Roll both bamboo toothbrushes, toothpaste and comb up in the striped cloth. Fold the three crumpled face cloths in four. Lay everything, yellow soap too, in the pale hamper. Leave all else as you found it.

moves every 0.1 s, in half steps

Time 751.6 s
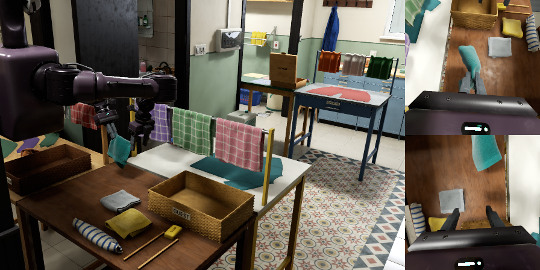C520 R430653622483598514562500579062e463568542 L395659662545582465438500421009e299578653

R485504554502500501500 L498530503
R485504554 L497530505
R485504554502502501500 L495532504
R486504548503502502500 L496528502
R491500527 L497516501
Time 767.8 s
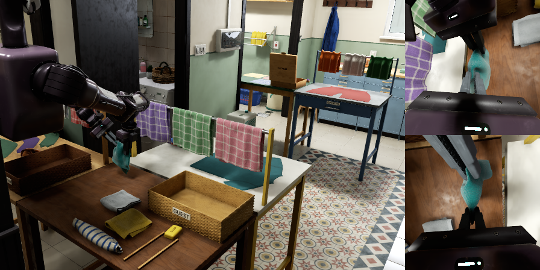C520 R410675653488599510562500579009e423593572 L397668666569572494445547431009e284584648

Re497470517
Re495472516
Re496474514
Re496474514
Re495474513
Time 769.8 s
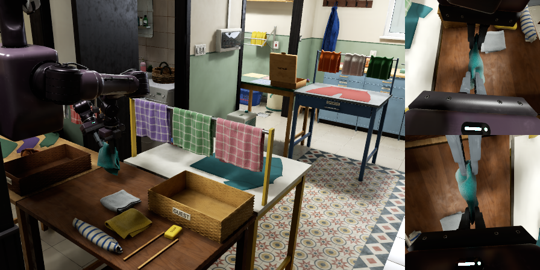C520 R399667638501599512567490574009e437572572 L383665653551578465433511426009e283580649

R502498497
hold
R496494491500502500500 L495494493499500502500
R484484479497504501500 L483484481498502503500
R474474469496504502500 L475476472495504504500
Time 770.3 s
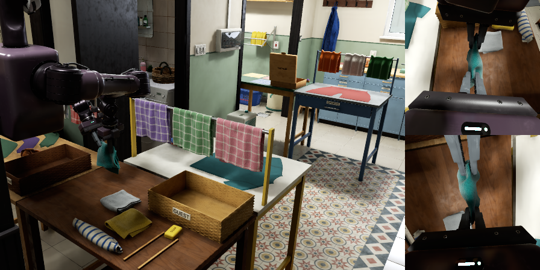C520 R397665636501599511568492573009e437572572 L381663650550579464432510427009e282579649

R470472464495504504500 L471472467494506506500
R470474464495504504500 L471472467494506506500
R473474466495506504500e502490501 L474474469494504506500
R473474466495506504500e501478503 L474474469494504506500
R472474465495504504500e501468503 L474474469494506506500
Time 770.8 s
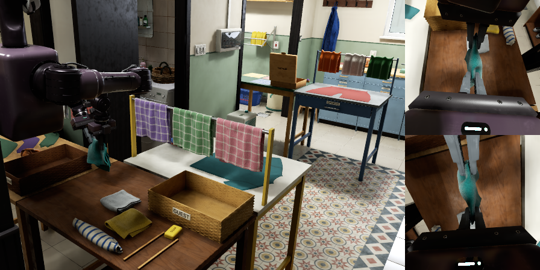C520 R389658627497600507571497570009e439568571 L373656642544579458429502430009e276576647

R470474464495504504500e497466505 L472474468494506506500
R470476464498506503500e497472505 L472476465
R468478463499506502500e499478502 L470478464499504502500e489494498
R469480461500504500500e496478502 L470480464500506500500e479490492
R469478461500504500500e495472504 L472480465500506500500
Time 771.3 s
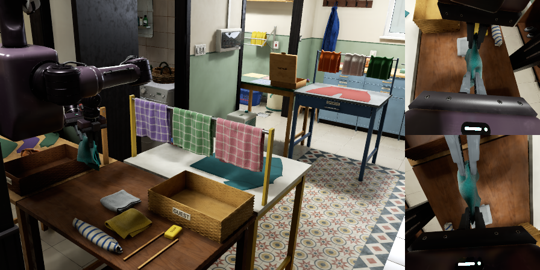C520 R380652617496600506574499567009e439560572 L365650633541579455426500433009e269572644

R469480461499506502500e496482502 L472478465500506500500
R469480461499506502500e496488502 L472478465
R471480462500504500500e487478506 L472480465499504502500
R474482469500504500500e487472506 L476482470499506502500
R488490481 L487490483
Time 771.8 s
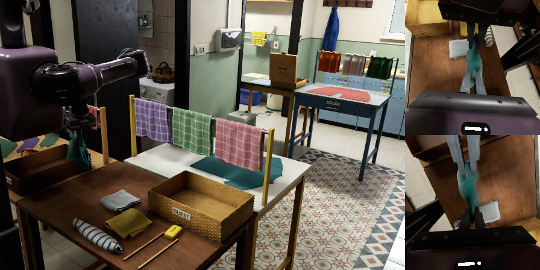C520 R373647609496600506577499564009e437554573 L359646625539579453423500436009e262568640

R497496494
hold
hold
hold
R500498496
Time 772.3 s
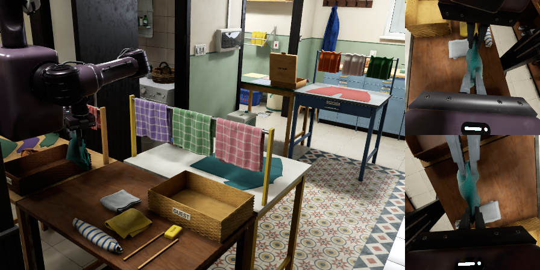C520 R372647609496600505577500564009e437554573 L359645625539579453423499436009e262568640

L499498495
L499498495
hold
hold
hold
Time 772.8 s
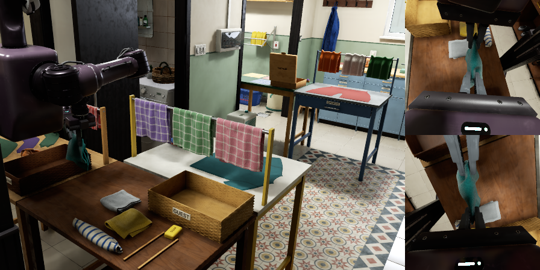C520 R372647609496600505577500564009e437554573 L358645625539579453423500436009e262568640

R500504496 L500504496
R500518496e497518501 L500516496e503520502
R499532497e497534501 L499532497e503538502
R499542497e499546502 L499544497e503546502
R501548498e498546503 L499548497e506542506
